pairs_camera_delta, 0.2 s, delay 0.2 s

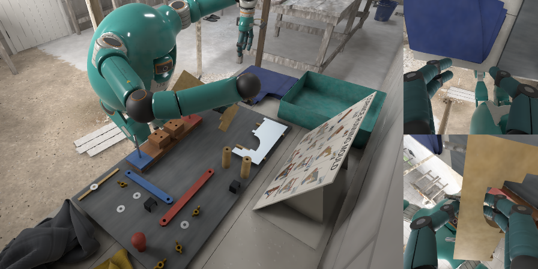R 60 -134 929, -30 1 95, -29 95 -10, 32, tips 0 -24 145, 12 25 146, -12 25 147. L 187 -379 1127, 1 75 67, -47 59 -65, 60, tips 0 39 145, 12 -38 147, -12 -38 147. Base. Camera 686, -2 -74 -67

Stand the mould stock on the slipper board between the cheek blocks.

R: position x=-31 y=+22 z=-32 rotation rx=+18.1 ry=+8.5 rz=-0.7 grip=-15 thumb thumb_x=+0 thumb_y=+31 thumb_z=-15 index index_x=+0 index_y=-26 index_z=-9 middle middle_x=+0 middle_y=-26 middle_z=-10 | L: position x=+0 y=+0 z=+0 grip=+1 thumb thumb_x=+0 thumb_y=+0 thumb_z=+0 index index_x=+0 index_y=+0 index_z=+0 middle middle_x=+0 middle_y=+0 middle_z=+0 | base forward=+0 left=+0 turn_left=+0.0
